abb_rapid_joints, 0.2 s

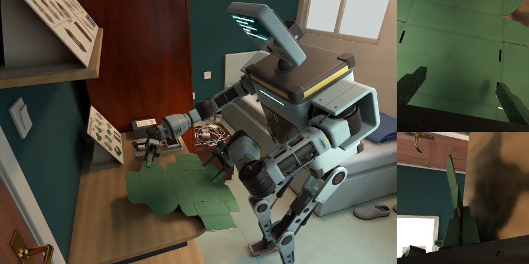R joints 74 24 -46 46 130 -60 -28, 668 -135 847, 29 94 -20, 30 -29 -91, 2. L joints 86 4 -105 112 10 -104 108, 410 -44 811, 76 0 -66, 0 -100 0, 110. Torso joints 420. Base. Camera 709 795 1517, -25 -84 -49, -95 31 -3
T_ROB_R: MoveAbsJ [74.4,23.7,-46.2,45.6,130.3,-60.4,-27.6], vmax, fine, tool0;
T_ROB_R: g_MoveTo 2.3;
T_ROB_L: MoveAbsJ [86.0,4.4,-105.2,112.0,10.4,-104.2,108.1], vmax, fine, tool0;
T_ROB_L: g_MoveTo 109.8;
Set_torso [420.1];
Set_base [0.0,0.0,0.0];

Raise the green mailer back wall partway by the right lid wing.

T_ROB_R: MoveAbsJ [74.4,23.9,-46.2,46.1,130.1,-60.0,-27.4], vmax, fine, tool0;
T_ROB_R: g_MoveTo 0.3;
T_ROB_L: MoveAbsJ [87.9,5.3,-104.5,106.3,9.9,-98.1,106.0], vmax, fine, tool0;
Set_base [-0.1,0.0,0.0];
